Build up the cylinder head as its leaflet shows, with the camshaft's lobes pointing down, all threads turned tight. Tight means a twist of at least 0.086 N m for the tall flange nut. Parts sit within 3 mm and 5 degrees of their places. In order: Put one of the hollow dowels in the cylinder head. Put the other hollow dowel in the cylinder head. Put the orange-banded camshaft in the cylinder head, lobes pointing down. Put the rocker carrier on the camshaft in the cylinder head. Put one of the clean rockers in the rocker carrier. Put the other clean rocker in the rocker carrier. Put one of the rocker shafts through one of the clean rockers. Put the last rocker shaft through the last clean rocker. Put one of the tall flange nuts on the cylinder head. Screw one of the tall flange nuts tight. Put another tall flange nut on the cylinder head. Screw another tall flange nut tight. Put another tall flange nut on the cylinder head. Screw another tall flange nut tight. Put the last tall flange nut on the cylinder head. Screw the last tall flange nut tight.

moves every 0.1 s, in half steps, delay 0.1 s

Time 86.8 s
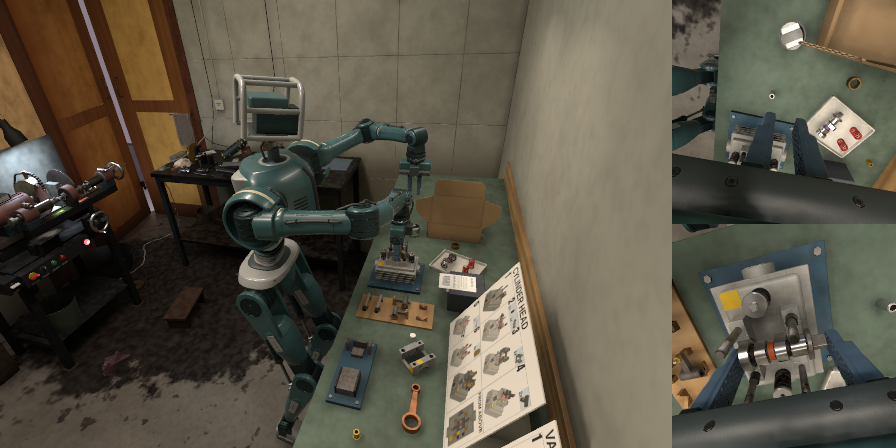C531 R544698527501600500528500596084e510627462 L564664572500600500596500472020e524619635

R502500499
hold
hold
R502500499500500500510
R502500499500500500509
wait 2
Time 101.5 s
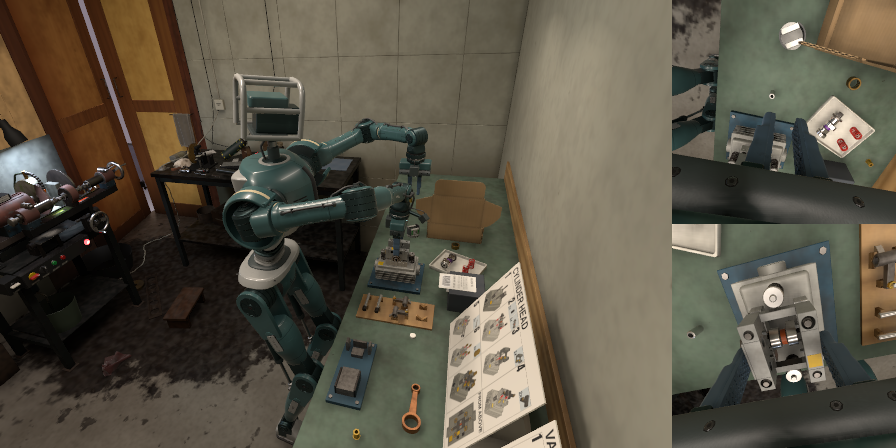C531 R543691524500600501471501404070e508613461 L564664572500600500596500472020e524619635

R500508500
R500506500
hold
hold
R500500500500500500510 L500500500500500500510
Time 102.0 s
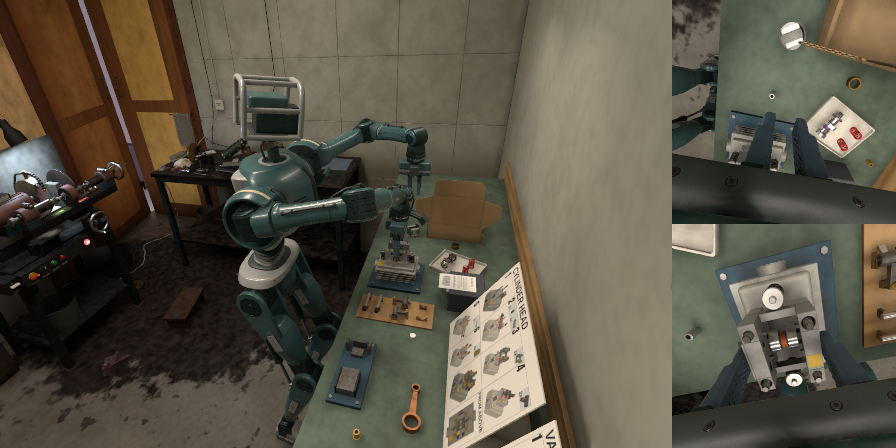C531 R543692524500600501471501404070e508614462 L564664572500600500596500472020e524619635

hold
hold
hold
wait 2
R500496500
R500468500
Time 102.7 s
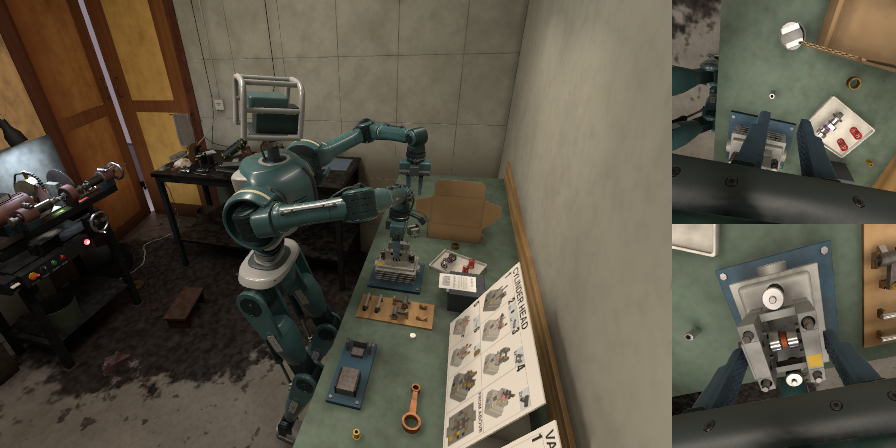C531 R543692524500600501471501404080e508614462 L564664572500600500596500472030e524619635

R499440498 L499500498
R494434492e487462488 L495502486500494500500
R488444484e484464481 L492506469500484500500
R472454466e477466461 L483512440500470500500
R455460445e467466437 L475516413500456500500
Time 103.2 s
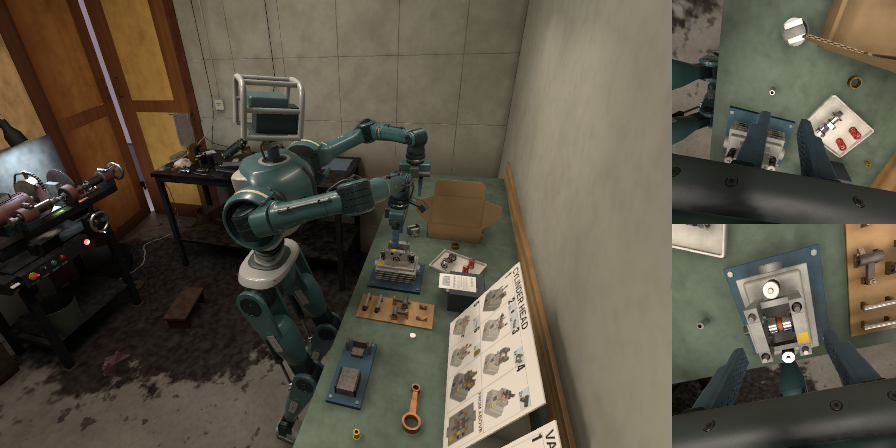C531 R541678522500600501471501404080e504605456 L562664567500600500598500481030e527619631

R437456423e452464417 L468520392501446502500
R427450410e436464405 L464522379499438502500
R422448405e424468403 L463524372500434500500
R420446404e415474407 L463524372500434500500
R422446405e406484411 L463528374498434499500
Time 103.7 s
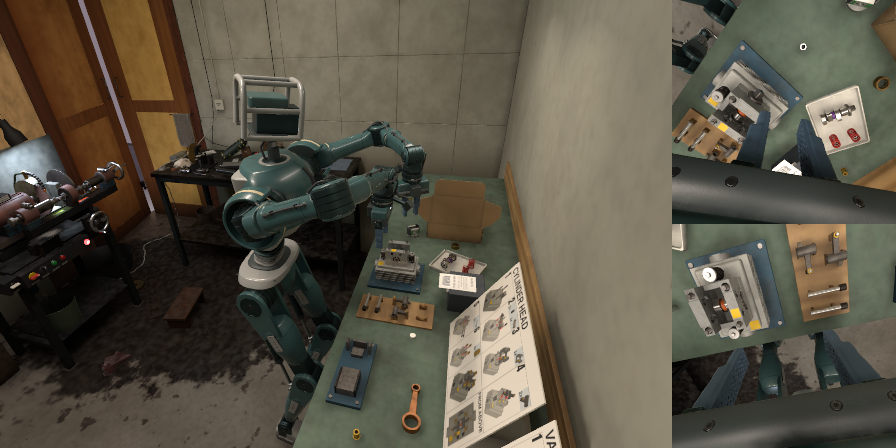C531 R523664498501600501471502404080e485595430 L553671535500600501594500535030e538616605

R421446407 L463536374498434499500
R421446407 L463556372500434500500
R425448408 L465578375500434500500e500530374
R436458421 L467602382498438499500e491546378
R449466441 L470612393498444499500e482560388
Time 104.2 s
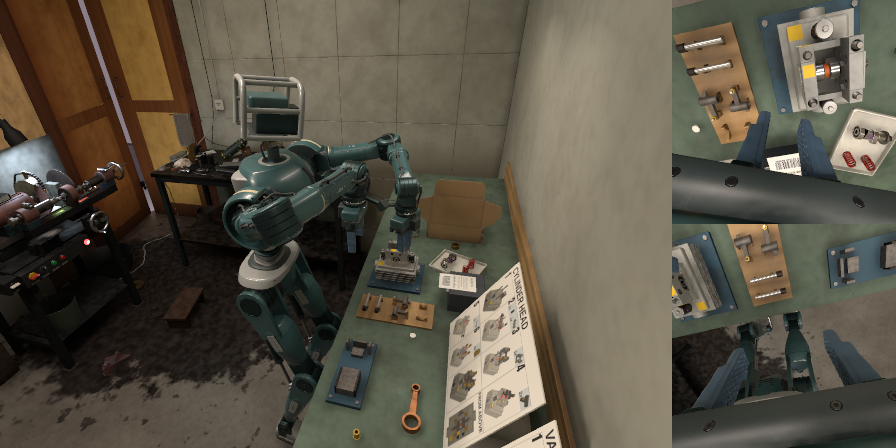C531 R502650473501600501471502404080e456598409 L543686500500600501555499583030e540623571

R470478463 L479600422498458499500e480558418
R486490482 L487576449498472499500e481548445
R496496493 L496544476498486499500e490526475
L502520492
L502506501
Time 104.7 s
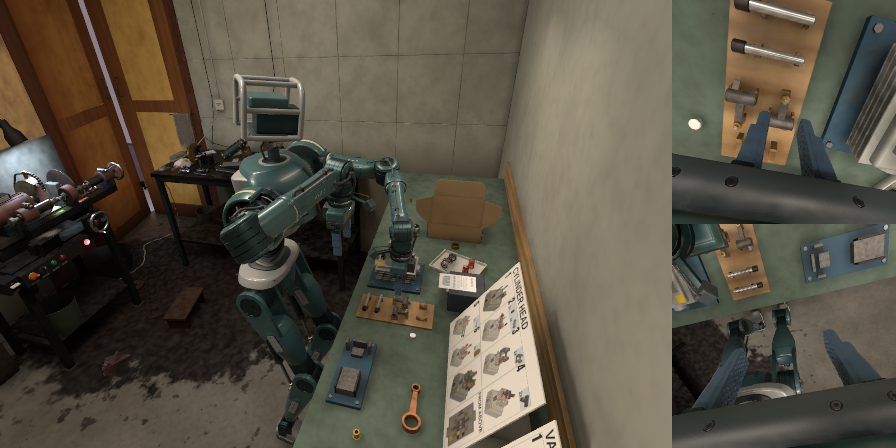C531 R496646465500600501471501404080e450601406 L539707484500600500529500596030e536633557

hold
L502500501
hold
L502502501
L500506500500498500500
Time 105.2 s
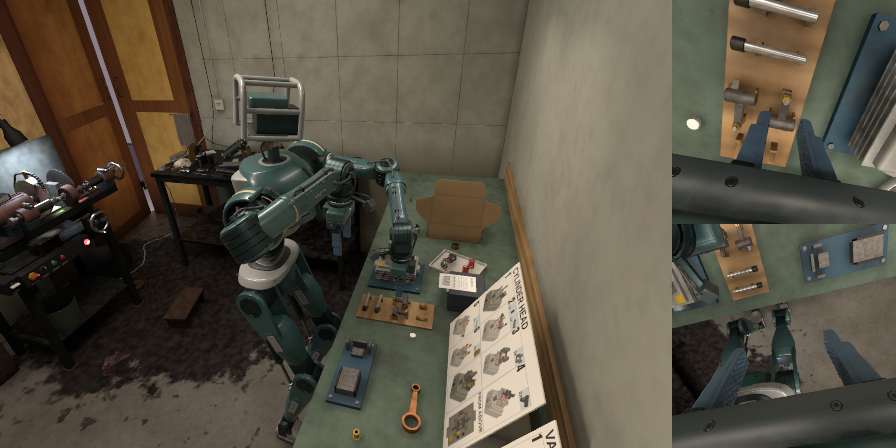C531 R496646465500600501471501404080e450601406 L539707484500600500530500596030e536633557

L502514501
L502526501
L500536500
L500536500
L501530498
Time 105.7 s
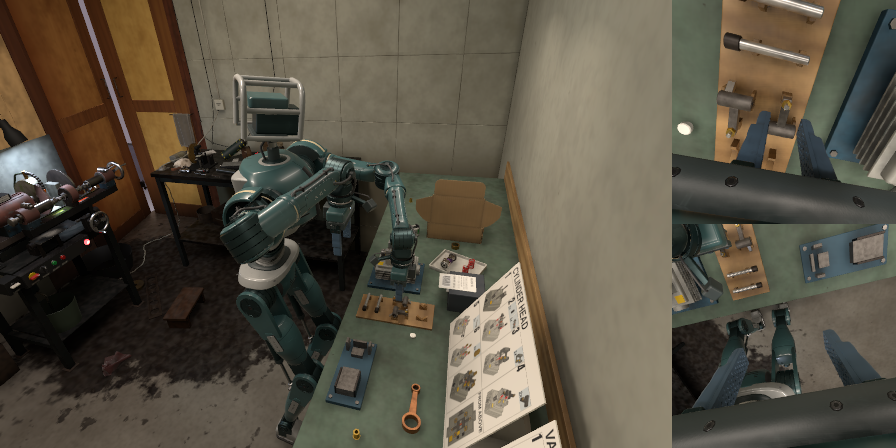C531 R496646465500600501471501404080e450601406 L539714484500600500529500596030e536638556

L500518500
L500506500
L500502500
hold
hold
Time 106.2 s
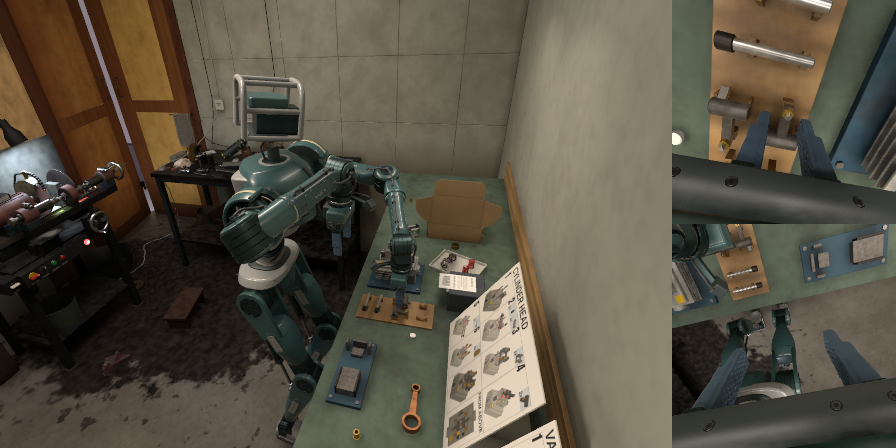C531 R496646465500600501471501404080e450601406 L539717484500600500529500596030e535639555

hold
L500500500500498500470
hold
hold
hold
hold
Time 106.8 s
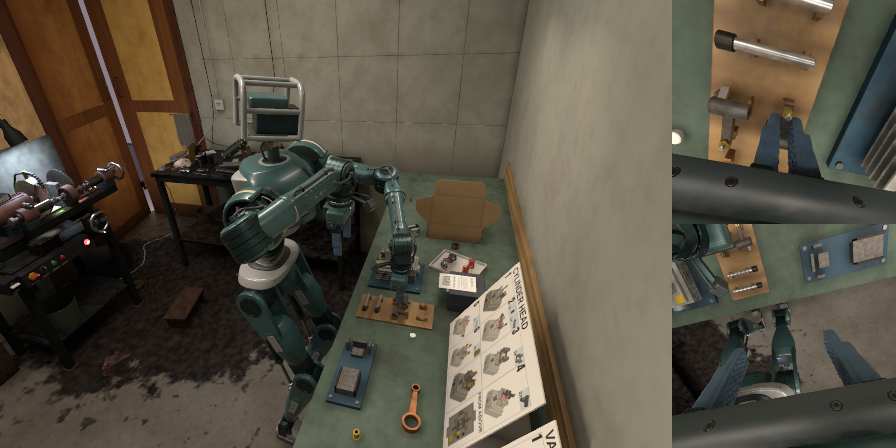C531 R496646465500600501471501404080e450601406 L539717484500600500528500596009e535639555

hold
L500494500
L500482500
L500460508
L497434518e512452524
L496410540
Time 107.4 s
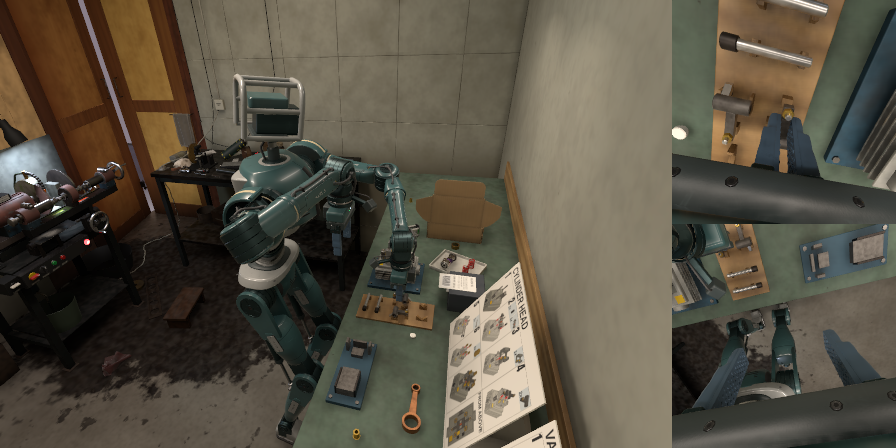C531 R496646465500600501471501404080e450600406 L539711485500600500528500596009e537634558

L492396570
L488394600
L486400623e512434625
L486422624e501446622
L487452612
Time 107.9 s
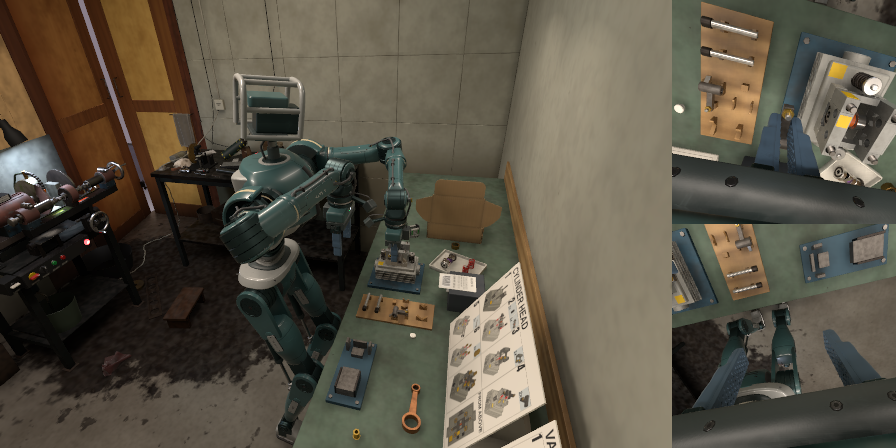C531 R496646465500600501471501404080e450600406 L536684509500600499528501596009e541616588

L490486586
L493518556
L496528530
R500500500 L499516510
hold
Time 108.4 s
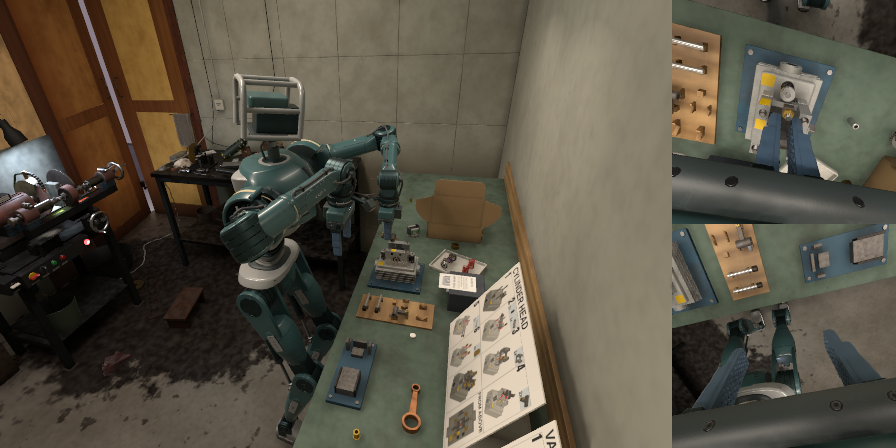C531 R496646465500600501471501404080e450600406 L534683526500600500528500596009e539617601

hold
L500500500
L500506500
L502516499500502500500
L503522497
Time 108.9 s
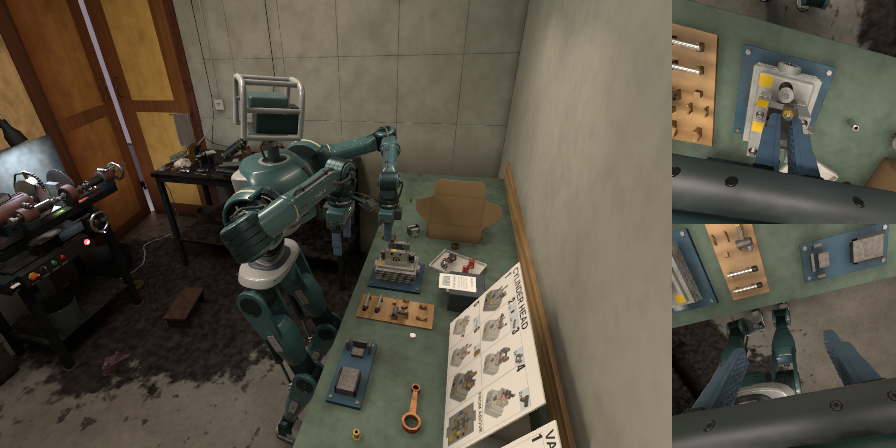C531 R496646466500600501471501404080e450600406 L534685526500600500528500596009e540618601

L502522499
L502518499
L500514500
L500510500
hold
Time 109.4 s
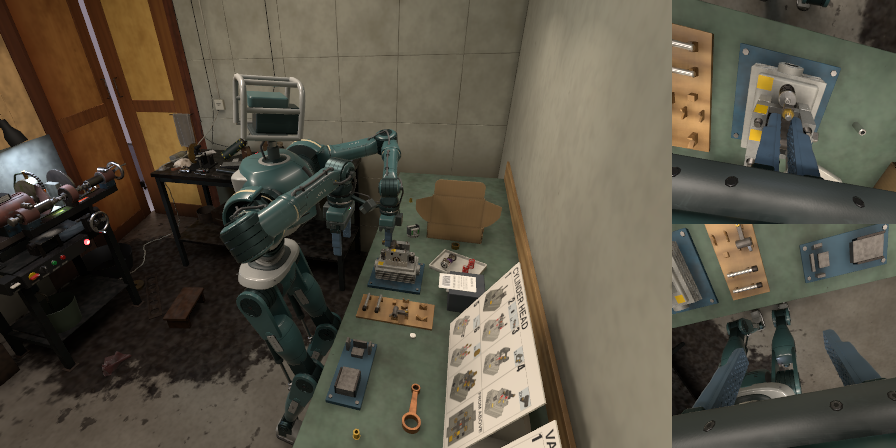C531 R496646466500600501471501404080e450600406 L535690526500600500529500596009e540621600

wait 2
L500502500
L500504500
L500508500
L500512500
L500512500
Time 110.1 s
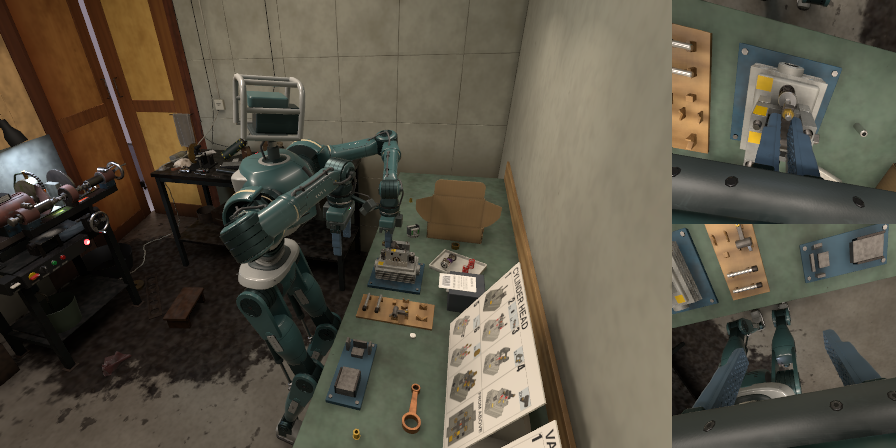C531 R496646466500600501471501404080e450600406 L535692526499600500529500596009e540622600

L500510500
L500506500
L500504500
hold
hold
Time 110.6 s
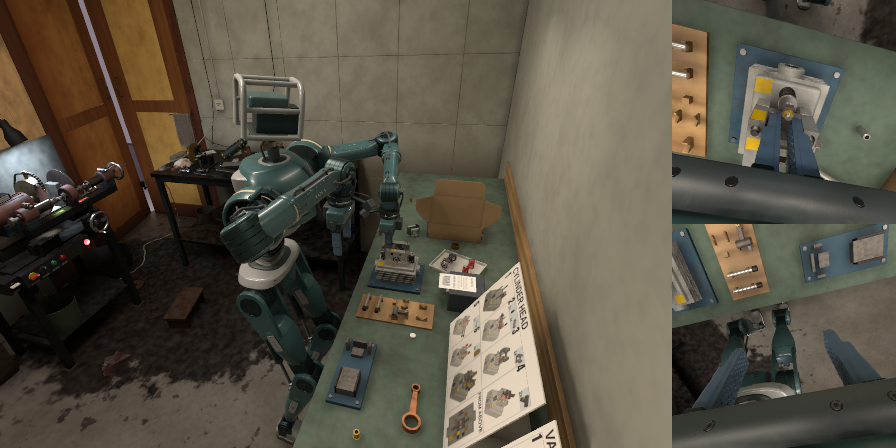C531 R496646466500600501471501404080e450600406 L535694526500600500529500596009e540623600

hold
L500500500500500500510
L500500500500500500507
hold
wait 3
L500480500
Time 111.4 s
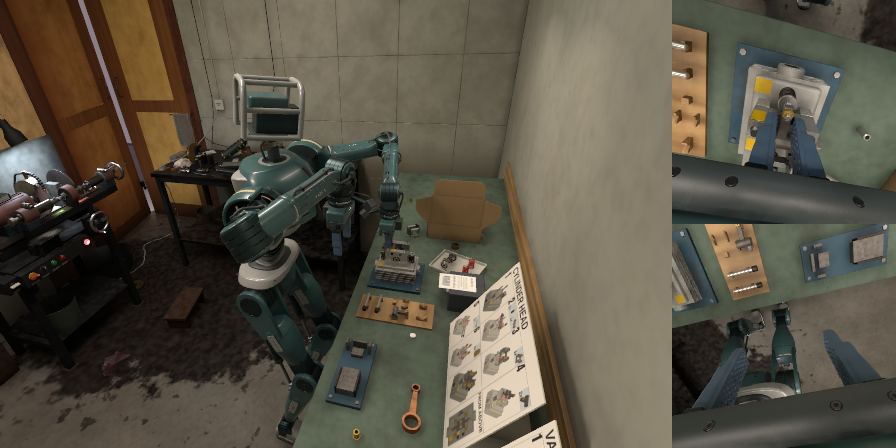C531 R496646466500600501471501404080e450600406 L535694526500600500529500596016e540623600

L500444500e495466505
L500432494e494458500
L500448484
L502470459
L504488429
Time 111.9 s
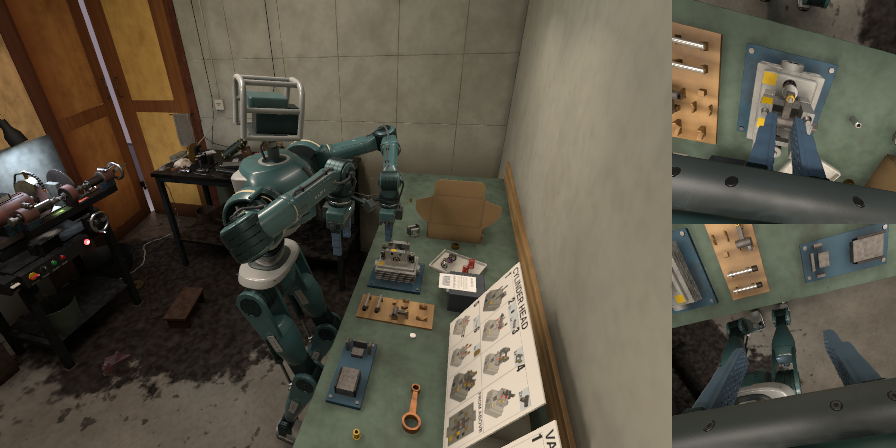C531 R496646466500600501471501404080e450600406 L535681523500600500529500596016e540616596

L506502400500500500514
L507516380
L508536368e487522368
L509560364
L509582374
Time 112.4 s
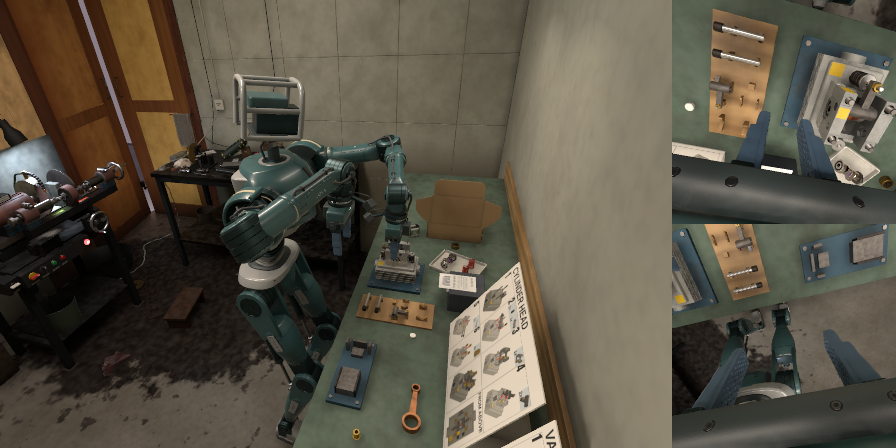C531 R496646466500600501471501404080e450600406 L537686492499600501529500596030e538622563

L508594392
L507586419
L505564450
L504540476
L504518493
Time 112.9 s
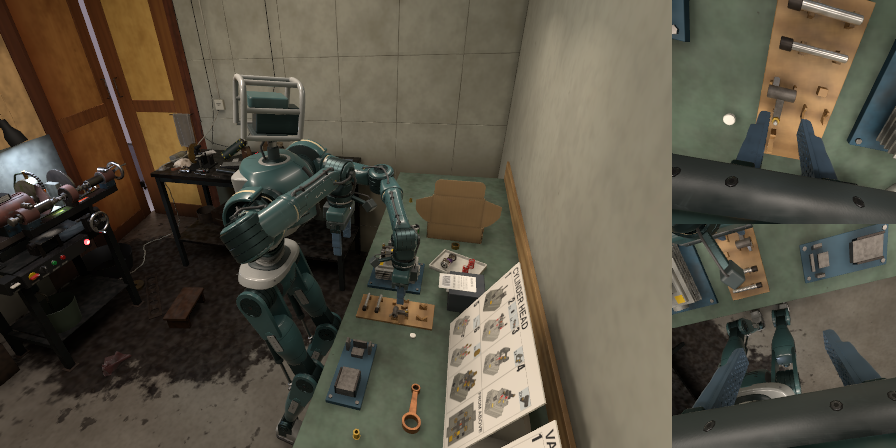C531 R496646465500600501471501404080e450600406 L539706470499600501529500596030e529636543

L502506499
hold
hold
hold
L500506500
L500514500
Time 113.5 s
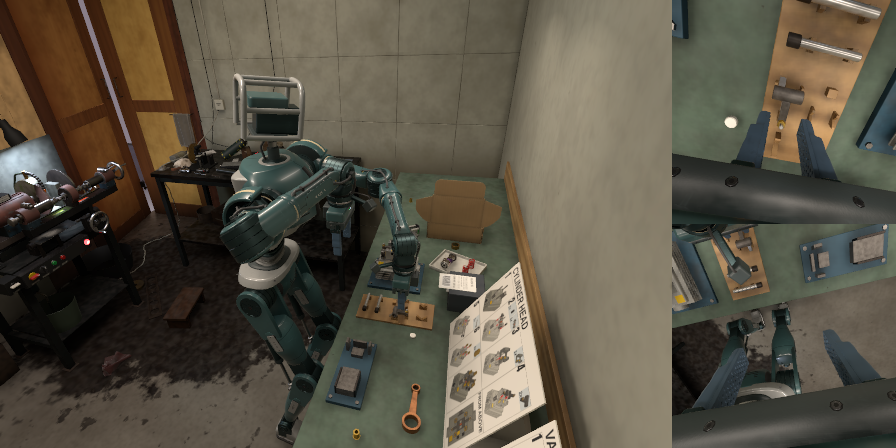C531 R496646466500600501471501404080e450600406 L539708470500600500529500596030e529637543

L500526500
L500536500e495514497
L500534500e494512492
L500526500
L500516500
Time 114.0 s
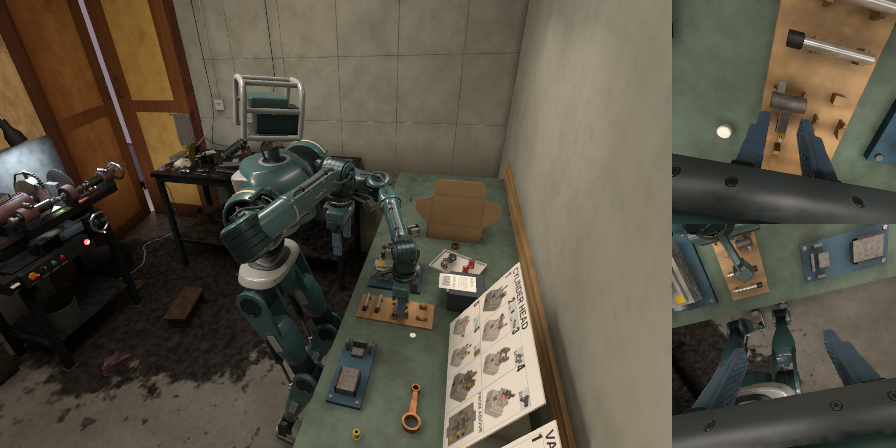C531 R496646466500600501471501404080e450600406 L539715470500600500529500596030e527641541

hold
hold
hold
L500500500500498500470
hold
